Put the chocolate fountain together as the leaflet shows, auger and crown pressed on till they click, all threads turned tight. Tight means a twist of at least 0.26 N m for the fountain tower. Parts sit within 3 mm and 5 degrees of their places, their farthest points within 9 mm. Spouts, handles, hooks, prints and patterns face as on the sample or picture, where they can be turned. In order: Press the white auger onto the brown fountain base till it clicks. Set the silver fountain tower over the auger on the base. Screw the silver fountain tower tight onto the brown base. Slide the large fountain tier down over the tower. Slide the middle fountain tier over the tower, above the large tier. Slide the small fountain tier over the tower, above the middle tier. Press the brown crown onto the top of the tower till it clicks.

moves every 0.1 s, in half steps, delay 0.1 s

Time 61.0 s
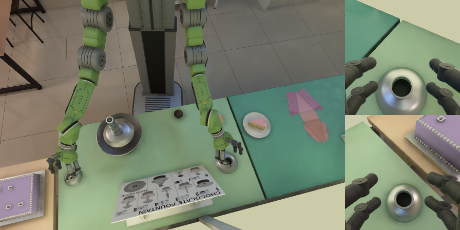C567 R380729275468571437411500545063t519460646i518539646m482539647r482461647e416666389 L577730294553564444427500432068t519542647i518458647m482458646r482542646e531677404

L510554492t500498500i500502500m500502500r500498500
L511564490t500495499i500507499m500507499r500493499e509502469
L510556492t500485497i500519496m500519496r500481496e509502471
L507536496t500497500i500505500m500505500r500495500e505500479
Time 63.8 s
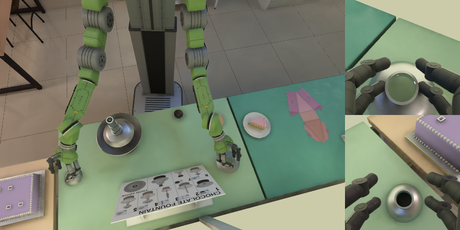C567 R380729275468571437411500545063t519460646i518539646m482539647r482461647e416666389 L577733291550564442424500435031t519524647i518476646m482470648r482529648e532677401

L419444522500528500500m500515497r500486497
L410440524500532500500m500516497r500485496
L406436525500534500500m500516496r500484496
L406436525500534500500m500517496r500483495
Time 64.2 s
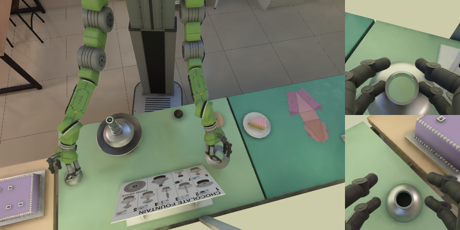C567 R380729275468571437411500545063t519460646i518539646m482539647r482461647e416666389 L560721295538564433413500451031t519524647i518476646m482471648r482529648e528678412

L406436525500534502500m500518495r500482495
L406438523500536502500m500519495r500481494
L406438523500536500500m500520494r500480494
L406438523500534500500m500521494
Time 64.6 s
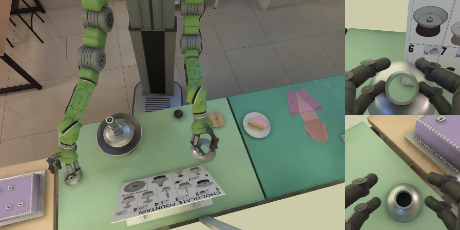C567 R380729275468571437411500545063t519460646i518539646m482539647r482461647e416666388 L540708299520564426403500474031t519524647i518476646m482471648r482529648e526677422

L404436522500534502500m500522493r500479493e496496516
L404436522500536502500r500478493e495494511
L406436523500536500500m500523492r500477492e495492505
L406438525500534500500m500524492r500476492e495490497
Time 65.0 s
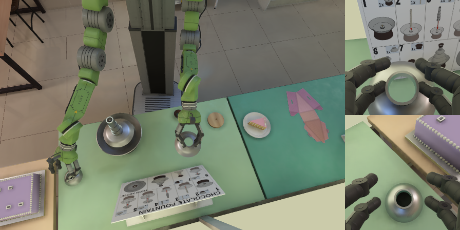C567 R380729275468571437411500545063t519460646i518539646m482539647r482461647e416666389 L520695304501564423400500498031t519524647i518476646m482471648r482529648e525676426

L406438523501534502500r500475491
L406438523501536502500m500525492r500474491
L406436523500536500500m500526491
L404436522500534500500m500527491r500473490
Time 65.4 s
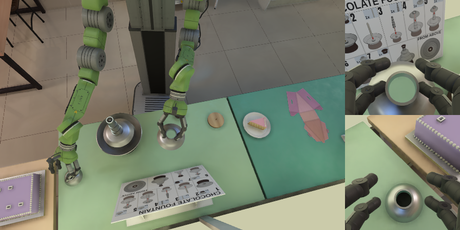C567 R380729275468571437411500545063t519460646i518539646m482539647r482461647e416666388 L500683308483564425403500523031t519524647i518476646m482472647r482529647e524673425

L404436522500534500500r500472490
L404438522501536502500m500528490r500471489
L404440522501536502500m500529490
L402450524500536500500m500530489r500470488
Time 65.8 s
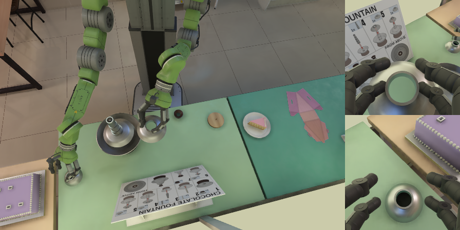C567 R380729275468571437411500545063t519460646i518539646m482539647r482461647e416666388 L479670313465564432411500546031t519524647i518476646m482472647r482529647e521669420

L395462524500538500500r500469488
L393482526501540502500m500531488r500468488
L391496525501540502500m500532488r500468487
L393512524500540500500r500467487
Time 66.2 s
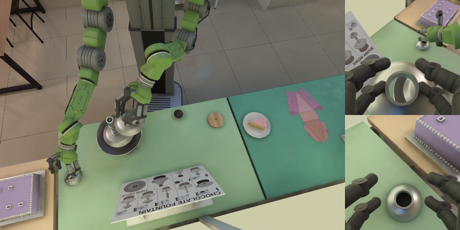C567 R380729275468571437411500545063t519460646i518539646m482539647r482461647e416666388 L457664318448565444426500568031t519524647i518476646m482472647r482529647e516665414

L400522523500536500500m500533487r500466486
L428536518500528502500m500534486
L456544512500518502500r500465486
L484542506m500535486r500464485
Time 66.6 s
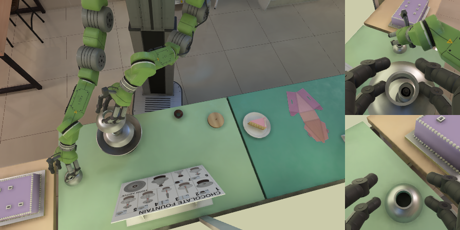C567 R380729275468571437411500545063t519460646i518539646m482539647r482461647e416666388 L438669322437565457444500583031t519524647i518476646m482472647r482529647e511664409

L497528503m500536485
L503516503r500463484
Lm500537484r500462484
Lr500462483
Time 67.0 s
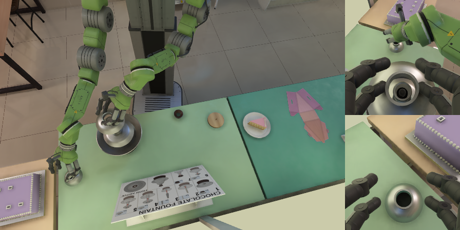C567 R380729275468571437411500545063t519460646i518539646m482539647r482461647e416666389 L437675322436564458445500584031t519524647i518476646m482472647r482528647e512666410

Lm500538484r500461483
Lm500539483r500460482
hold
L503498503m500540482
L505496503
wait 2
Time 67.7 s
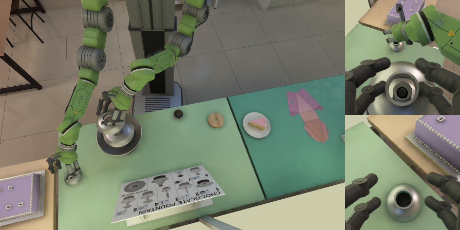C567 R380729275468571437411500545063t519460646i518539646m482539647r482461647e416666389 L437675322436564458445500584031t519524647i518476646m482472647r482528647e512666410

hold
L501508502
L501518502
L499532504
Re499496498 L499542504e503520505
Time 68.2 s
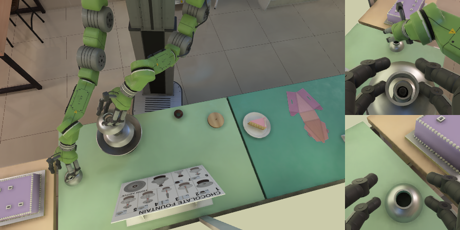C567 R380729275468571437411500545063t519460646i518539646m482539647r482461647e416666388 L437677322436564458445500584031t519524647i518476646m482472647r482528647e512667411

L501552504
L501554502500500500500
L503546503
L503534503
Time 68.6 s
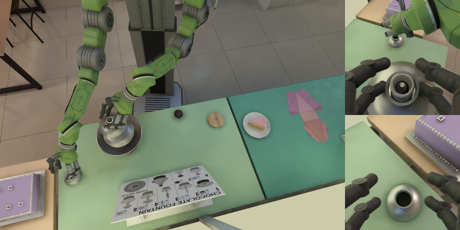C567 R380729275468571437411500545063t519460646i518539646m482539647r482461647e416665388 L437687322436565458445500584031t519524647i518476646m482472647r482528647e513671413

L503522503
L501518502
L501520502
L501528502
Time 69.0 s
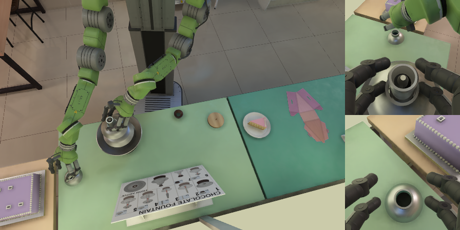C567 R380729275468571437411500545063t519460646i518539646m482539647r482461647e416665388 L437693322436565458445500584031t519524647i518476646m482472647r482528647e514672414

L501534502
L502536500t500504500i500496500m500537483r500463483
L501530502t500509500i500491500m500531486r500468486
L501516502t500511500i500489500m500528487r500472487
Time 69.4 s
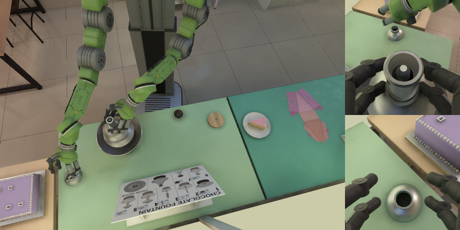C567 R380729275468571437411500545063t519460646i518539646m482539647r482461647e416665388 L437700322436565458445500584033t519525647i518476646m482472647r482529647e514674415

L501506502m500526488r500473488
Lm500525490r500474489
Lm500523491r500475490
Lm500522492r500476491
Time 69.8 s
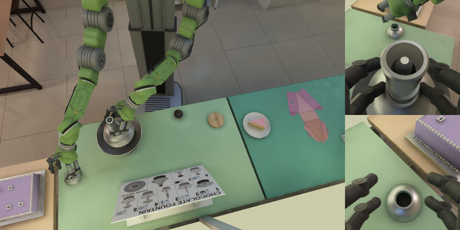C567 R380729275468571437411500545063t519460646i518539646m482539647r482461647e416665388 L437702322436565458445500584054t519535647i518465646m482472645r482529646e514674415

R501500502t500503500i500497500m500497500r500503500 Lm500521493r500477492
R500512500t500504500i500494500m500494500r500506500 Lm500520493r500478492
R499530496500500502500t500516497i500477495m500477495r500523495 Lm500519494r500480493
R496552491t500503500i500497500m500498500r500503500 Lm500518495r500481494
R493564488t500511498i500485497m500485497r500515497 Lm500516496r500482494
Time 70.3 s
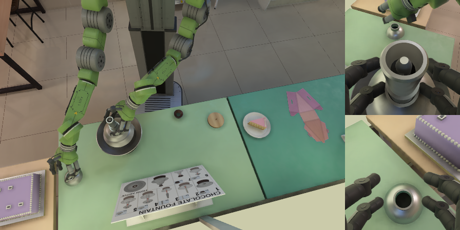C567 R379732275468571437411500545049t519467646i518532646m482531646r482468646e416665387 L436702322436565458445500584054t519535647i518465646m482471645r482529645e514674415

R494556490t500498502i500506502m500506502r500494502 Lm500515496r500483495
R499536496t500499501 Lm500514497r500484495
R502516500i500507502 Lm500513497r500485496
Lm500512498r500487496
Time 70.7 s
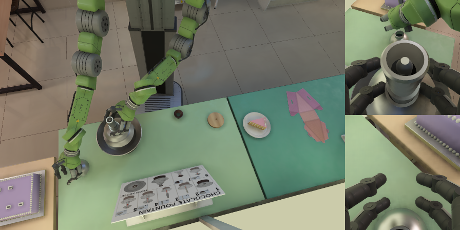C567 R378744272468571437411500545041t519471646i518528646m482528646r482472646e414664379 L436703322436565458445500584054t519535647i518465646m482471645r482529645e514674415

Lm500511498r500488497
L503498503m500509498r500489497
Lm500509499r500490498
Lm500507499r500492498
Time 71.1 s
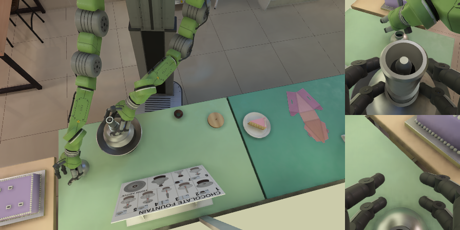C567 R378744272468570437411500545045t519470646i518531647m482531647r482469647e414663379 L437702322436565458445500584054t519535647i518465646m482470646r482529645e514674415

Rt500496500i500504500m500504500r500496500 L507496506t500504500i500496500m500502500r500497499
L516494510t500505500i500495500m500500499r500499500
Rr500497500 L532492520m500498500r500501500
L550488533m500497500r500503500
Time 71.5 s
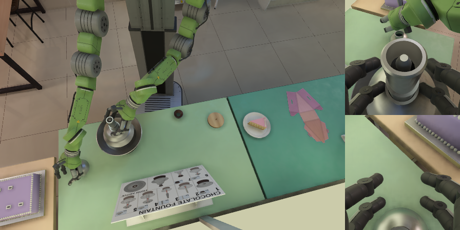C567 R378744272468571437411500545050t519467646i518533647m482533647r482467647e414663378 L438702323436564458445500584060t519538647i518462646m482469646r482530645e515675416

L568486543m500493501r500507501
L585490547500500498500m500492501r500509501
R501492502t500495500i500505500m500505500r500495500 L599502540504502493500
R501486504 L607520526509504488500m500496500r500505500
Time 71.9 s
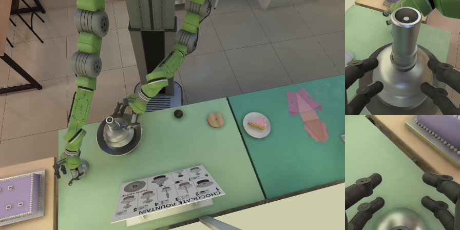C567 R378744272468570437411500545052t519466646i518534646m482534646r482466647e414663378 L451700331436565458445500583064t519540647i518460646m482464647r482535646e522675426

R502474507 L608532514510504486500
R505462512 L607538507510504484500
R515448522 L610540506510504484500
R525446541r500499500 L610540506511504482500
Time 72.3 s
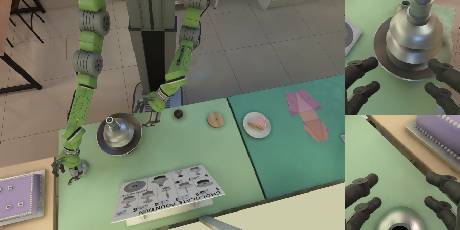C567 R378739273468570437411500545062t519461646i518539646m482539646r482461647e414664382 L473705335442573464447500585064t519540647i518460646m482460647r482540646e525675432

R532454553 L609540508511504482500
R532466553 L607538507511504482500
R527480543 L599536506510504484500
R516490528e507504522 L586532502508502485500e505506481
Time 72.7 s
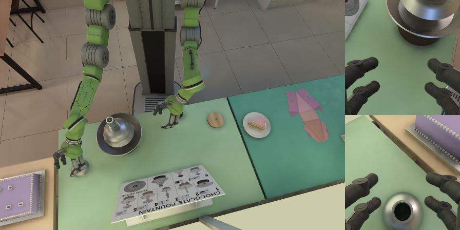C567 R384730282468570437411500545062t519461646i518539646m482539646r482461647e419669396 L495714336449581471450500586064t519540647i518460646m482460647r482540646e525674431

R507496514 L565526501507502489500
L543516502504502491500
L524508504
R501496502
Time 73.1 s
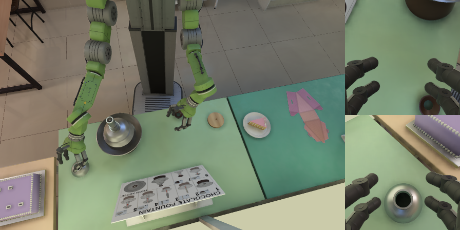C567 R386729286468571437411500545062t519461646i518539646m482539646r482461647e420670400 L509719337455586476451499587064t519540647i518460646m482460647r482540646e526675428

hold
hold
hold
hold
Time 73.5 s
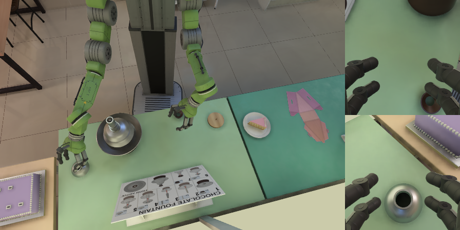C567 R386729286468570437411500545062t519461646i518539646m482539646r482461647e420670400 L510720337456586476451500587064t519540647i518460646m482460647r482540646e526675428

hold
L500500500
hold
hold
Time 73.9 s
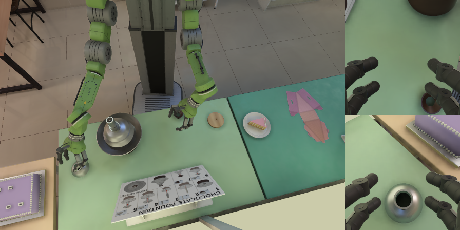C567 R386729286468570437411500545062t519461646i518539646m482539646r482461647e420670400 L510720337456586476451500587064t519540647i518460646m482460647r482540646e526675428

L500498502
hold
R500502502t500503500i500497500m500497500r500503500
R498514500t500504500i500494500m500494500r500506500
R497530495t500516497i500477495m500477495r500523495
R494552490t500502500i500498500m500498500r500503500
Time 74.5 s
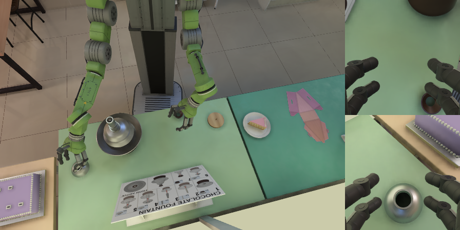C567 R386730286468570437411500545058t519463646i518537646m482537646r482463647e420670400 L510720337456586476451500587064t519540647i518460646m482460647r482540646e526675428

R491566487t500511498i500485497m500485497r500515497
R492558490t500498501i500506502m500506502r500494502
R495538495t500499501
R498516500
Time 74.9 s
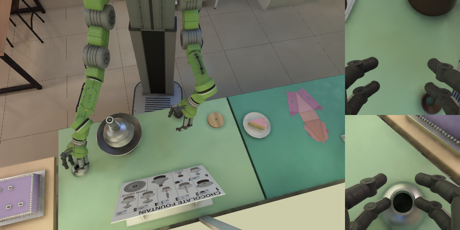C567 R385742283468571437411500545034t519473645i518523645m482524645r482476645e419670394 L510720337456586476451500587064t519540647i518460646m482460647r482540646e526675428

Rm500504501r500496501
R501496502500500500500m500501500r500499500
hold
Rt500503500i500498500m500497500r500503500
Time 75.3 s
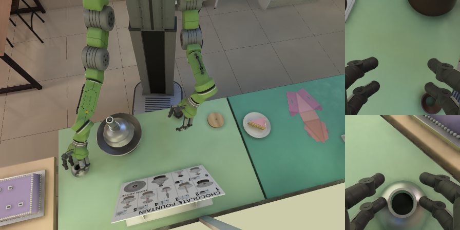C567 R385744283468571437411500545045t519470646i518530646m482531647r482469647e418670393 L510720337456586476451500587064t519540647i518460646m482460647r482540646e526675428

Rt500505500i500495500m500495500r500505500
hold
Rt500505500i500496500m500495500r500505500
R500498502t500505500i500496500m500501500r500499500
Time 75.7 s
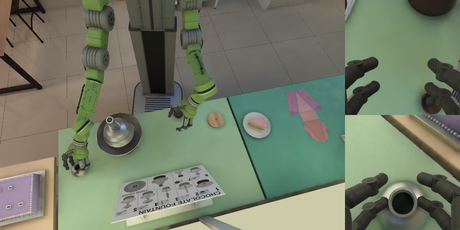C567 R385744283468571437411500545036t519474646i518526646m482527647r482473647e418670393 L510720337456586476451500587064t519540647i518460646m482460647r482540646e526675428

Rt500501500i500499500m500499500r500502500
Rt500508497i500487496m500485496r500515496
Rt500519492i500472488m500469488r500532488
Rt500528486i500460478m500456477r500544477
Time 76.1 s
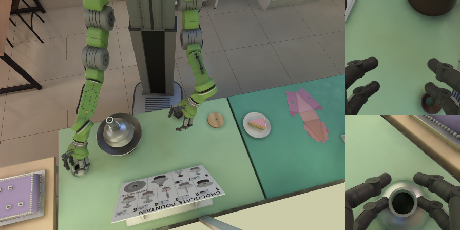C567 R385744283468571437411500545021t519481645i518518644m482526646r482474646e418670393 L510720337456586476451500587064t519540647i518460646m482460647r482540646e526675428

Rt500519490i500473485m500459479r500540479
R501496502t500486506i500519508m500496500r500503500
R501488502t500485506i500520509m500495501r500503501
R501474502i500519508m500494500r500504501
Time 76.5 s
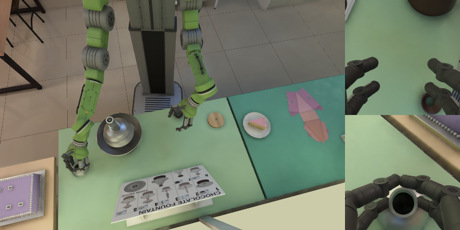C567 R385744283468571437411500545004t519487643i518508641m482526647r482475647e418670393 L510720337456586476451500587064t519540647i518460646m482460647r482540646e526675428

R501456502m500492499r500506500e503500513
R503442505500502500500m500492499r500508499e506500518
R511436515500506500500m500491498r500509498e510502525
R521434526500510500500t500501501i500499500m500490498r500510498
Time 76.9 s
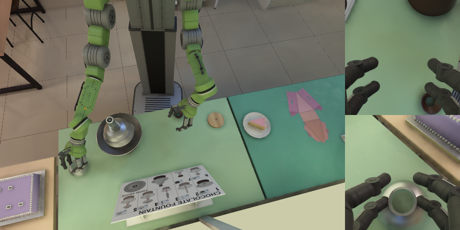C567 R385735283467571437411500546028t519478646i518522647m482526648r482474648e419671396 L510720337456586476451500587064t519540647i518460646m482460647r482540646e526675428

R530428536500514500500t500501500i500499500r500511497
R537418544500518500500m500489497
R541410551500520500500m500488497r500512497
R545404554500520500500m500487496r500513496
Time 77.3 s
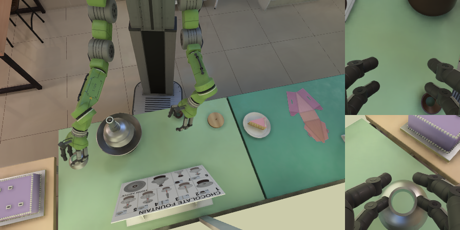C567 R391720291461571441416500555027t519479646i518521647m482526648r482474648e423671404 L510720337456586476451500587064t519540647i518460646m482460647r482540646e526674428

R545402554500522500500
R545404554502522500500m500486495r500514495
R545404554502522500500m500485495r500515495
R545404554502522500500i500501500
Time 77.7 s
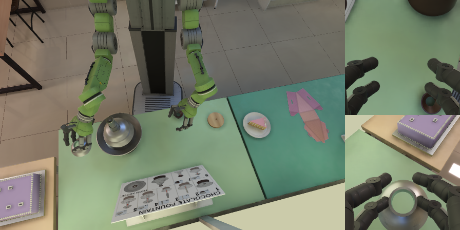C567 R400700303453571447425500566027t519479646i518521647m482526648r482474647e427668412 L510720337456586476451500587064t519540647i518460646m482460647r482540646e526674428

R545404554500522500500m500484495r500516495
R545404554500522500500
R545402554502522500500m500483494r500517495
R547404552502524500500m500482494r500518494
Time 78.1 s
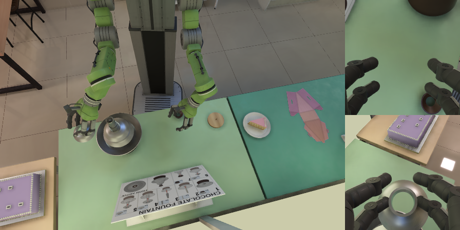C567 R409680314446571454436501577027t519479646i518522647m482526647r482475647e430662414 L510720337456586476451500587064t519540647i518460646m482460647r482540646e526674428

R556414549502526500500m500481494e526462477
R570430542502526500500r500519494e535470467
R589468522502526500500m500480493r500520494
R598508503500526500500m500479493
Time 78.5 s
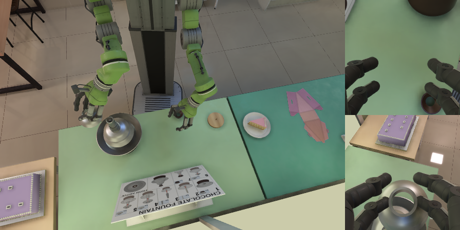C567 R422664323439571464450500586028t519479646i518522647m482525647r482475647e435655411 L510720337456586476451500587064t519540647i518460646m482460647r482540646e526674428

R579538496500520500500r500521493
R548548497500512500500m500478493
R518542500m500477492r500522493
R503530503r500523493
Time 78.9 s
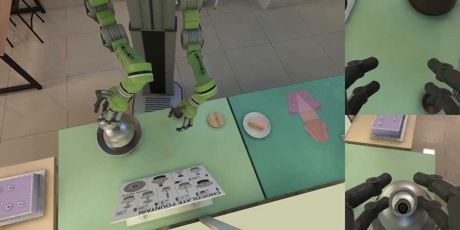C567 R436672323435570472461500592028t519479646i518522647m482525647r482475647e443653405 L511720336456586476451500587064t519540647i518460646m482460647r482540646e526674428

R499514504m500476492
Rr500524492
Rm500475491
R500500502m500474491r500525491
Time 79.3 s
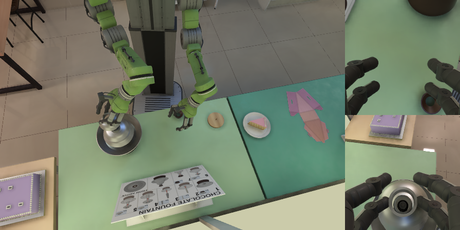C567 R436675323435571472461500592028t519479646i518522647m482525647r482475647e443655405 L510720337456586476451500587064t519540647i518460646m482460647r482540646e526674428

hold
R500506502m500473490r500526491
R501510502502500500500
R501514502m500472490r500527490
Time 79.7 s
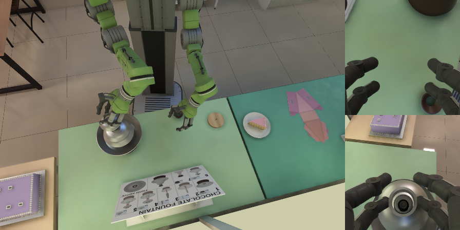C567 R436676323435571472461500592028t519479646i518522647m482525647r482475647e443655405 L510720337456586476451500587064t519540647i518460646m482460647r482540646e526674428

R500516502m500472489r500528490
R500518502m500471489
R500518502r500529489
R500528502m500470488
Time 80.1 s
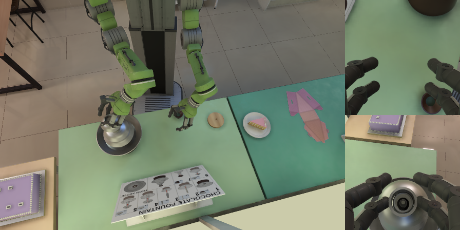C567 R436679323435571473461499592028t519479646i518522647m482525647r482475647e443656405 L510720337456586476451500587064t519540647i518460646m482460647r482540646e526674428

R500536502r500530489
R500542502m500469488r500530488
R500540502t500496500i500503500m500472489r500527489
R500532502t500491500i500509500m500478490r500521491
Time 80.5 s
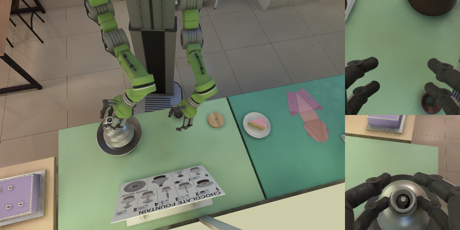C567 R436687323435571473461499592028t519478646i518522647m482525647r482475647e442660406 L510720337456586476451500587064t519540647i518460646m482460647r482540646e526674428

R500520502t500490500i500510500m500480491r500518491
R499508504m500482491r500517492
Rm500482492r500515493
Rm500484493r500514494
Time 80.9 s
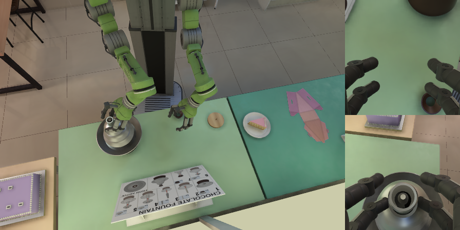C567 R436691323435571473461499592047t519468646i518532647m482525645r482475645e442662407 L510720337456586476451500587064t519540647i518460646m482460647r482540646e526674428

R501498502m500486495r500514495
R503498503t500498500i500502500m500488496r500511497
R511496507t500493500i500507500m500495498r500504499 L501502506500502498500
R520494511t500490500i500510500m500501499r500498500 L502506511503506495500
R541490518m500504500r500495500 L502510517504512491500
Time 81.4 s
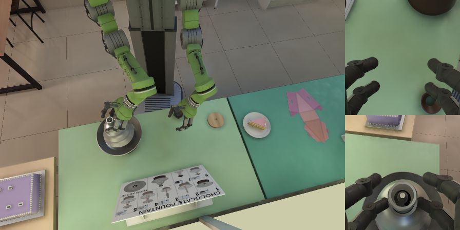C567 R437691323435571473461499592056t519464646i518536647m482526645r482474645e442662407 L510720337456587477452500588064t519540647i518460646m482460647r482540646e526674428

R557486528m500508501r500491501 L505516524505518487500
R565482545498500501500m500513502r500487502 L505522532507524481500
R555484563497498505500t500501500i500499500m500511502 L506526536510528478500
R510492579495496511500t500499500i500501500m500510501r500491501 L505528540508530475500
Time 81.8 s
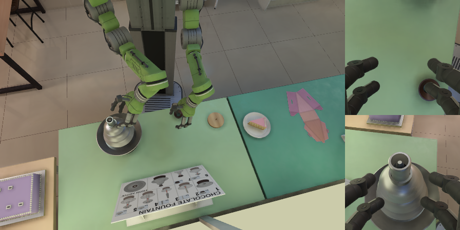C567 R449688330434570472460500592068t519458646i518542647m482535646r482464646e445660408 L511724342464592486465500594064t519540647i518460646m482460647r482540646e526674428

R462504588493494519500 L502528542506530475500e496510507
R435518589490492526500e435522589 L502528544504530474500
R430526586486490532500 L502528542504530474500
R433530583484490533500 L503530540504530476500
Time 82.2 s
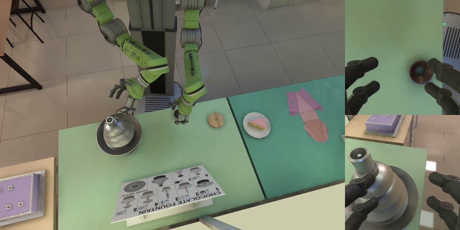C567 R442689347427558464455500589070t519457646i518543647m482542646r482457647e438662423 L513731351479598497486500599064t519540647i518460646m482460647r482540646e525675430

R436534579482490533500 L503532540502530476500
R438534578482490533500 L504526536499526477500
R440532576482490533500 L505520530498520481500
R447528565485492529500 L503514521499514487500
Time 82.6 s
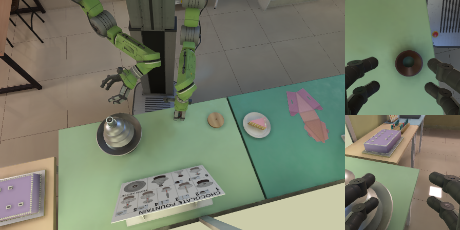C567 R429695363420535451448500585070t519457646i518543647m482542646r482457647e421666440 L514737359495600500506500600064t519540647i518460646m482460647r482540646e525677434

R456524553487494521500 L501510515500508492500
R471516536490496514500
R482510522493498511500e477506509 L500500502500502500500
R493504511e491508504
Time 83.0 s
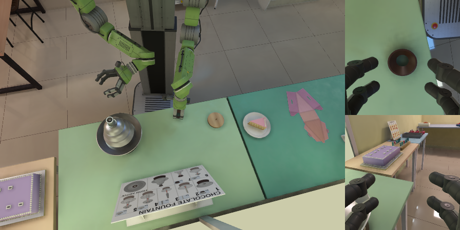C567 R421699372419519445444500583070t519457646i518543647m482542646r482457647e410666446 L514738361500600500511500599064t519540647i518460646m482460647r482540646e526677437

Re496504501 L502500500
hold
R500500502
hold
hold
